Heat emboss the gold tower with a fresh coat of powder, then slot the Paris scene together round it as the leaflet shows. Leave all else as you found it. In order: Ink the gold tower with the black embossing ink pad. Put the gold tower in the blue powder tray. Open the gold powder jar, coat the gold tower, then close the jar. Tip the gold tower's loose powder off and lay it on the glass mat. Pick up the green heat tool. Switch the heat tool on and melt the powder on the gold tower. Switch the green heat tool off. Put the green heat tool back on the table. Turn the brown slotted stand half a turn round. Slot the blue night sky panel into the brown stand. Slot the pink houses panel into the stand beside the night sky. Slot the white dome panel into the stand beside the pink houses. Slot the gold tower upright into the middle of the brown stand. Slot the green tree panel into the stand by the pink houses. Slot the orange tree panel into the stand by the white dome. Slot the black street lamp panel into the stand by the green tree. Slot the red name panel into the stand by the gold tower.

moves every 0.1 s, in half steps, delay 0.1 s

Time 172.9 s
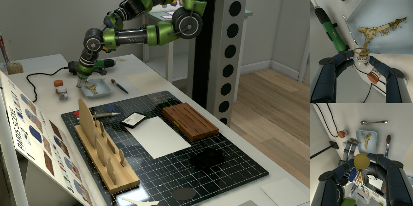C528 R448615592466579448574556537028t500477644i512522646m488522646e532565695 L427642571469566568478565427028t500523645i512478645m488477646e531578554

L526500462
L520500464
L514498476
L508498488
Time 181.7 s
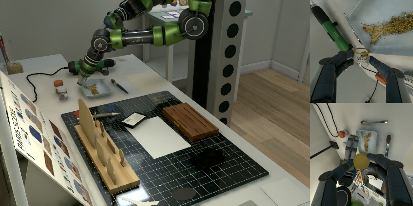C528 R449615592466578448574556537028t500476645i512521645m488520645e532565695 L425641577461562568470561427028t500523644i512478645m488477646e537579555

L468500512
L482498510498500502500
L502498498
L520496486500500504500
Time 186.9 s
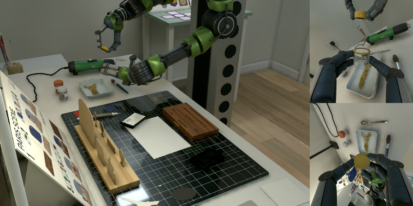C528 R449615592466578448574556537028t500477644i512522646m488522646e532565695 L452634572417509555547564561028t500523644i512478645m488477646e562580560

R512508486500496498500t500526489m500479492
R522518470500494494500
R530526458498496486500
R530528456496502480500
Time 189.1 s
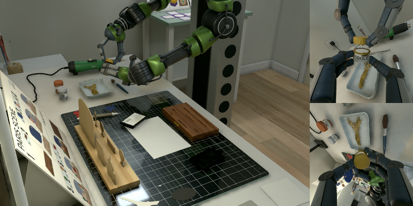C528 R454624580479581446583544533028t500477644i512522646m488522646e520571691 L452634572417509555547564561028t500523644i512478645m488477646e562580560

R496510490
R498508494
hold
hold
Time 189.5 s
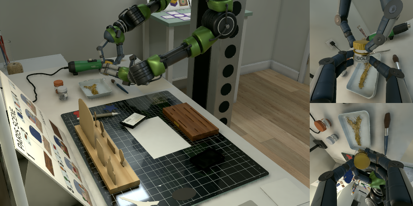C528 R454626578479581446583544533028t500477644i512523646m488522646e519571689 L452634572417509555547564561028t500523644i512478645m488477646e562580560

hold
hold
hold
hold
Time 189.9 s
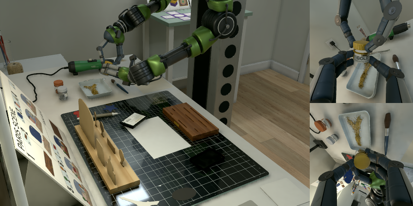C528 R454626578479581446583544533028t500477644i512522646m488522646e519571689 L452634572417509555547564561028t500523644i512478645m488477646e562580560

R502500500494516490500
R502500500488532476500
R500500500480554460500
R500500502476570448500
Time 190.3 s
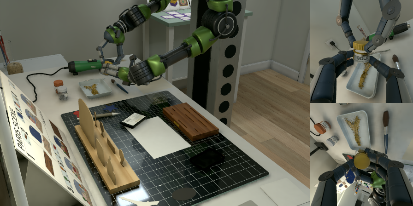C528 R454626578479581445588540525028t500477644i512522646m488522646e518572689 L452634572417509555547564561028t500523644i512478645m488477646e562580560

R500500502473582442500
R500500502471586440500
R500502502471586440500
R500502502473584438500
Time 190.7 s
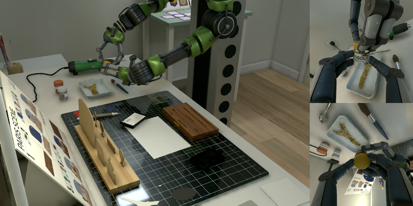C528 R453626578479578441597510479028t500477644i512522646m488522646e514573687 L452634572417509555547564561028t500523644i512478646m488477646e562580560

R502502502473584438500
R502502502473584438500
R502502502471584438500
R502502502471584438500
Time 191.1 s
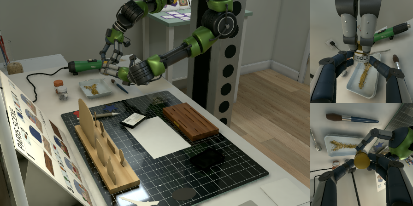C528 R453627579477576439571470436028t500477644i512523646m488522646e512576681 L452634572417509555547564561028t500523644i512478646m488477646e562580560

R502502502471584438500
R502500502473584440500
R502500502473584440500
R502500502471584438500
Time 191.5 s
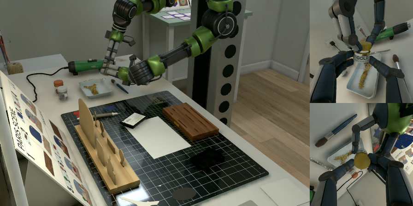C528 R453627579474574438516440422028t500478644i512523646m488522646e513577675 L452634572417509555547564561028t500523644i512478646m488477646e562580560

R504502500471584438500
R504502500471584438500
R504502500471584440500i500477491m500478491
R504500500469584440500
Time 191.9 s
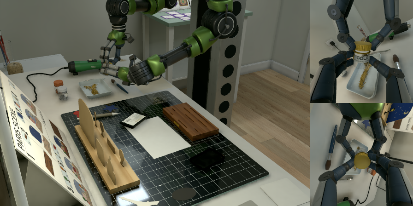C528 R454627579470574440455433441028t500478644i512523646m488522646e514578671 L452634572417509555547564561028t500523644i512478646m488477646e562580560

R504500500469586440500
R502500500469586440500
R502500500471586440500
R502500500469584440500
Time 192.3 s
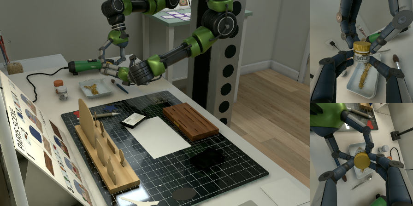C528 R454627579467575443414451486028t500478644i512523646m488522646e517577671 L452634572417509555547564561028t500523644i512478646m488477646e562580560

R502500500469584440500
R502500500469584442500 L502498500
R502500500474574448500
R502500500478560458500
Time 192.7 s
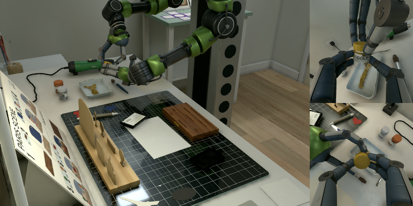C528 R454627578467578446408487538028t500477644i512523646m488522646e521576672 L452634572417509555547564561028t500523644i512478646m488477646e562580560

R500500502484544470500
R502502502488534478500
R500502502490530482500
R502502500490528482500
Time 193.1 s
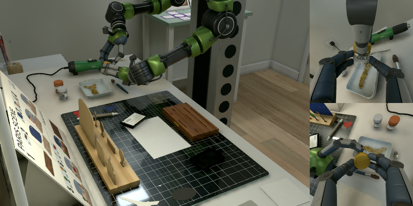C528 R454627578469579448424512564028t500477644i512523646m488522646e524575673 L452634572417509555547564561028t500523644i512478646m488477646e562580560

R500500502490528482500
R502500502490528482500
R500502502492522486500
R502502502494516490500
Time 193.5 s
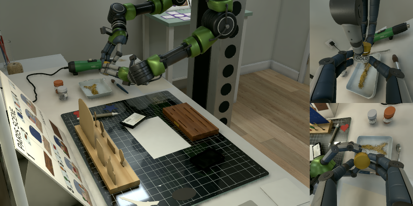C528 R454627578469580449437524574028t500477644i512523646m488522646e526574675 L452634572417509555547564561029t500522644i512477646m488476647e562580560

R502502502496512492500
R502500500500500500500 L502500500500500500500
hold
hold
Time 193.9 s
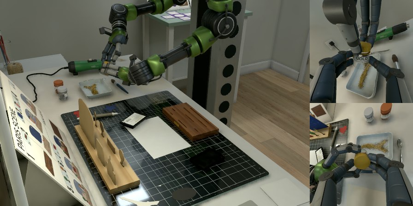C528 R454627578470580448444529578028t500477644i512522646m488522646e526574675 L453634572417509555548564560028t500522644i512477646m488476647e562580560

L500498500
hold
hold
hold
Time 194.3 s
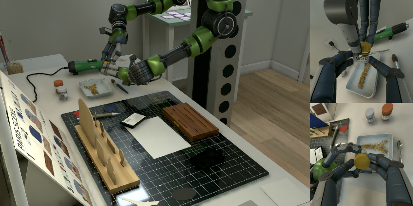C528 R454627578470580448442527577028t500477644i512522646m488522646e526574675 L453634572417509556548564560028t500522644i512477646m488476647e562580560

Lt500480492i500519494m500519494
Lt500493501i500503502m500504501
Lt500518507i500481505m500477505
Lt500542504i500461503m500467504
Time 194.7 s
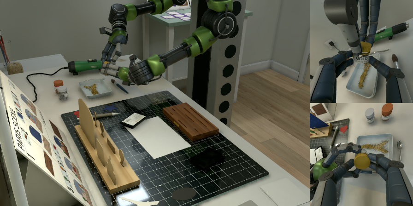C528 R454627578470580448442527577028t500477644i512522646m488522646e526574675 L453634572417509556548564560030t500523644i512477647m488475647e562580560

Lt500547500i500460500m500456498
R500498500 Lt500536495i500470497
Lt500519495i500481496m500480495
Li500488497
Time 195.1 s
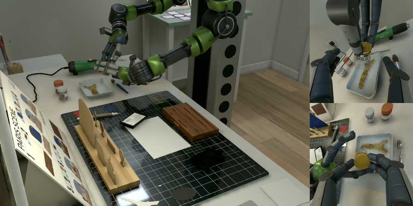C528 R454627578470580449442528577028t500477644i512523646m488522646e526574675 L452634572417509555547564561114t500567648i512438650m488435649e562580560

hold
Lt500501500
hold
hold
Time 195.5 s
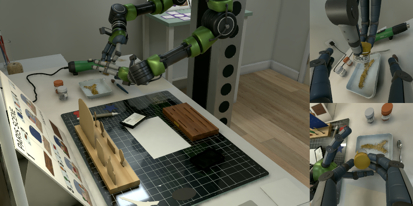C528 R454627578470580449442528577028t500477644i512523646m488522646e526574675 L453634572417509555547564561126t500575645i512426647m488426647e562580560

R484494512502498500500 L516494492t500491500i500508500m500508500
R464490520504492500500 L530490480t500488500i500512500m500512500
R448488508512482500500 L548484468t500489500m500511500
R444490483520470500500 L554480461t500490499i500510499m500510499
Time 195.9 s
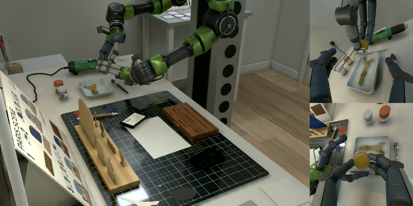C528 R451626580471581449440527576028t500477644i512523646m488522646e526575673 L456633570417509555548564561113t500566646i512436647m488436647e563579561

R446492451528456500500 L552482464t500489499i500510499m500510499
R451494430534448500500 L542486470t500489500i500511500m500511500
R453494418538442500500 L526492482t500488500i500512500m500512500
R453496412538440500500 Lt500487496i500512497m500512497
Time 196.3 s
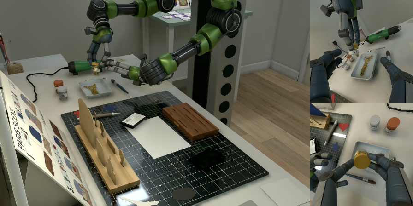C528 R442626571483588457422515561028t500477644i512523646m488522646e510580660 L464631564417509555547564561089t500553645i512447647m488448647e567579566

R455496412538440500500 L504498498t500488493i500512493m500512493
R457496412538440500500 Lt500487486i500513487m500513487
R461500414538440500500 Lt500488487i500512487m500512487
R463508420538442500500 Lt500489491i500511491m500511491
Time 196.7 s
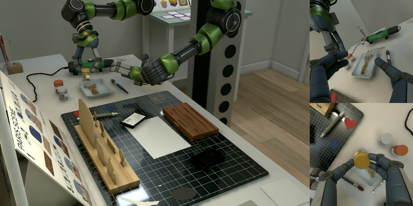C528 R434626556495596474405504532028t500477644i512523646m488522646e485578639 L465630564417509555547564561055t500537636i512464637m488465637e568578567

R467530428536444500500 Lt500489496i500510496m500510496
R473550438532450500500 Lt500490499i500509499m500509499
R480566452526462500500 Lt500490499i500509499m500509499
R486572466518474500500 L502498502498502502500t500495498i500505498m500505498
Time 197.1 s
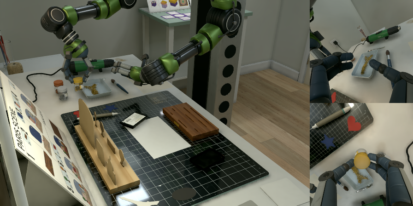C528 R428632544500600494400500500028t500477644i512523646m488522646e468565615 L465630564417509555547564561031t500524630i512476631m488476631e568578567

R492564482 L500500502494510504500t500497500i500503500m500503500
R498548494502494500500t500520493i500482494m500483494 L494502502486518508500t500498499i500502499m500502499
R500528500t500507498i500494498m500494498 L488504502476530514500t500491495i500507497m500507497
R502514502t500499500i500501500m500501500 L482504504466540520500t500499500i500501500m500501500
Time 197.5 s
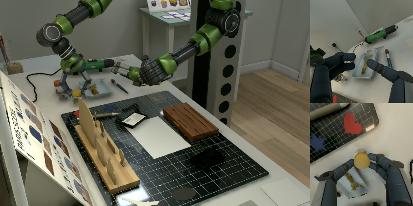C528 R427642540500600500400500491028t500477645i512523646m488522646e459552601 L464631564421509560549568554021t500519629i512481630m488481630e566579566

R500506502t500498500i500502500m500502500 L480504504460548524500t500494497i500505498m500505498
R502502504t500497500i500503500m500503500 L478506504456550526500t500502503i500500502m500500502
Rt500497500i500504500m500504500 L478504504456552526500t500498500i500502500m500502500
R502498504t500488500i500511500m500513500 L478504504456552526500t500503503i500499502m500499502
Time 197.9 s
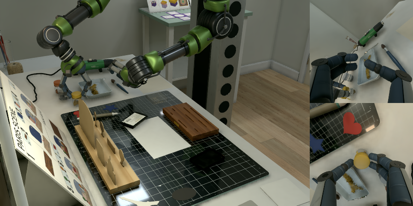C528 R427644540500600500400500491034t500474645i512526646m488524646e457549599 L461632564438516577549584522014t500515627i512484629m488484629e559580560

R502488502t500490500m500511500 L478504504456552524500i500500501
R502476502 L478504506456550524500
R502452504 L478504506456550526500
R502432510498504502500t500496501i500504501m500504501 L478504508456550526500
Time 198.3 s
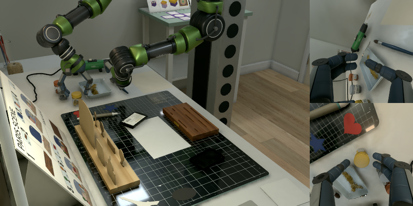C528 R427642540500600500400500491054t500464645i512535646m488535646e458551601 L458633565460530587537592485016t500517629i512484631m488484631e551580555

R500420526494512504500t500488501i500512501m500512501 L478504508456552526500
R498422548492524506500t500488500i500512500m500512500 L478504508456552526500
R495440576492540506500t500491500 L478502508456552526500
R493462602496552502500 L478504508456550526500
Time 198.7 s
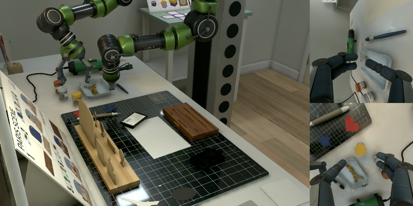C528 R426629545498600496400497500075t500453646i512546647m488545647e465561610 L454635566482548586513587453016t500517629i512484631m488484631e544580553

R491484622500560498500 L480504510456550526500
R487498634504562494500 L480504510456550526500
R487506638506562492500 L480504510456550526500
R485508640506564492500 L480504510456550526500
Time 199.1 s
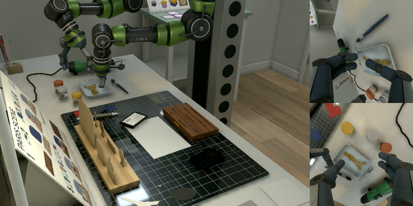C528 R424626565497600497406498534080t500451646i512548646m488548646e473572628 L451636567497568573483572432016t500517629i512484631m488484631e541580554

R487508640504566494500 L482504510456550526500
R487508640502568498500 L482504510456550526500
R489506640502570500500 L482504510456550526500
R489506640502570500500 L484506510458550526500
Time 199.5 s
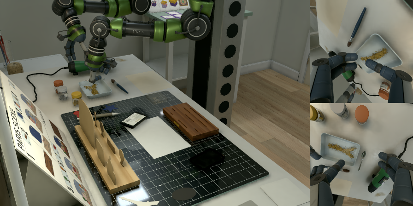C528 R421627589500600499426501568080t500451646i512548646m488548646e482578642 L447637568505585552452548426016t500517629i512484631m488484631e540579555

R489506638502568500500 L484506510458552526500
R487508634502562500500 L484506508456552526500
R489506620502550502500 L482506510456552526500
R491506600502536502500 L484506510458550526500
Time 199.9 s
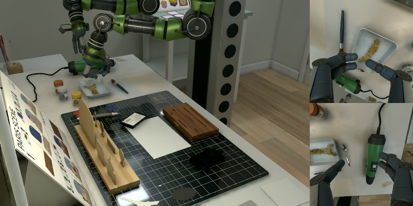C528 R418629613500600499459501591080t500451646i512548646m488548646e493580651 L444639569504596526425520437016t500517629i512484631m488484631e541580557

R495502562502520502500 L484510510460548526500
R498502530 L486516508462544524500
R500500508502502500500 L486530508470534518500
L486544506480524514500
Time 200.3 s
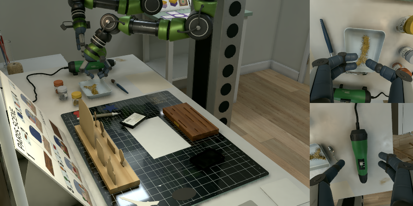C528 R417629624500600500470500596080t500451646i512548646m488548646e497580653 L441641570494600502409495459016t500517629i512484631m488484631e544580558

R502498498 L492554504
L496552502496506504500
L500534500
L502516500
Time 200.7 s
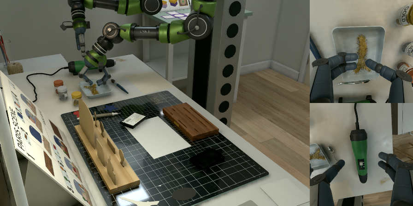C528 R417629624500600500470500596080t500451646i512548646m488548646e497580653 L439650570490599496406489467016t500517629i512484631m488484631e544580558

hold
hold
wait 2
L502504498
L502512498
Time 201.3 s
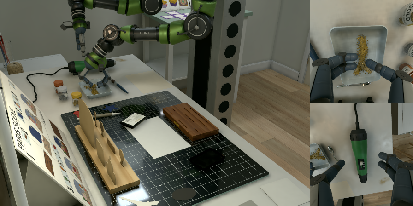C528 R417629624500600500470500596080t500451646i512548646m488548646e497580653 L439651570490599496406489467016t500517629i512484631m488484631e543580558

L502518498
L502518498
L502516498
L502512498
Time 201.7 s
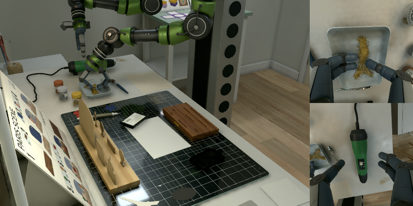C528 R417629624500600500470500596080t500451646i512548646m488548646e497580653 L439654570490599496406489467016t500517629i512484631m488484631e543580558

L502510500
L502506500
hold
hold
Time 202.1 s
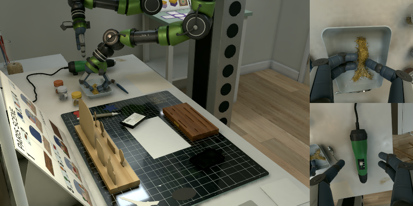C528 R417629624500600500470500596080t500451646i512548646m488548646e497580653 L439656570490599496406489467016t500517629i512484631m488484631e542580558

hold
hold
hold
L504502498
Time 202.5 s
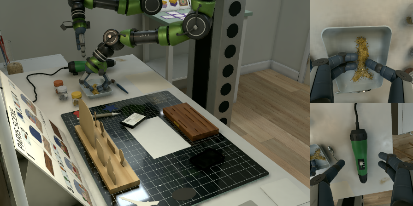C528 R417629624500600500470500596080t500451646i512548646m488548646e497580653 L439656570490599496406489467016t500517629i512484631m488484631e542580558

hold
hold
hold
hold
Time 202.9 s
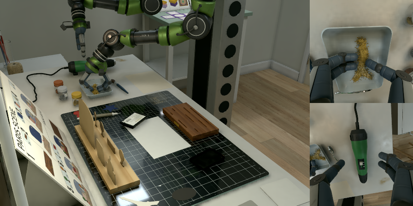C528 R417629624500600500470500596080t500451646i512548646m488548646e497580653 L439656570490599496406489467016t500517629i512484630m488484630e542580558

Li500499500
hold
Lt500498500i500501500m500501500
L502502500t500495500i500504500m500505500
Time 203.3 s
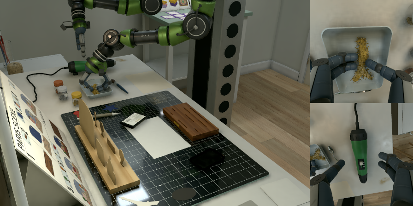C528 R417629624500600500470500596080t500451646i512548646m488548646e497580653 L439656570490599496406489467016t500517629i512484630m488484630e542580558

hold
Lt500495500i500504501m500504501
Lt500495500i500504501m500504501
Lt500495500i500504501m500504501
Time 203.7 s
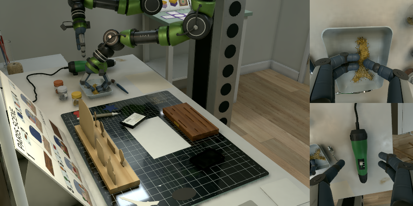C528 R417629624500600500470500596080t500451646i512548646m488548646e497580653 L439656570490599496406489467006t500512629i512489630m488489630e542580558

Lt500495500i500505500m500505500
Lt500499500i500501500m500501500
Lt500496498i500502499m500503499
Lt500495497i500503498m500504498
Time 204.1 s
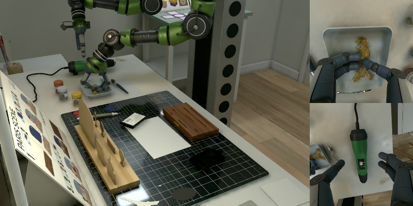C528 R417629624500600500470500596080t500451646i512548646m488548646e497580653 L439656570490599496406489467002t500510631i512491631m488491631e542580558

hold
hold
hold
hold
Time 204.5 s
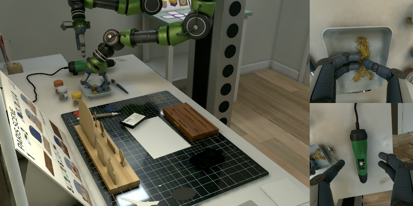C528 R417629624500600500470500596080t500451646i512548646m488548646e497580653 L439656570490599496406489467002t500510630i512491631m488491631e542580558

hold
L502494500
L502490500
L502482500
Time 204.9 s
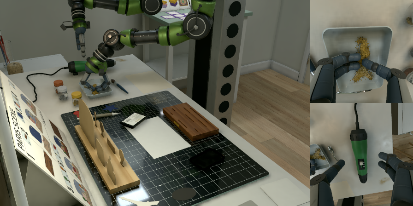C528 R417629624500600500470500596080t500451646i512548646m488548646e497580653 L439656570490599496406489467002t500510630i512491631m488491631e542580558

L502478500
L502474500
L502474500
L502480500
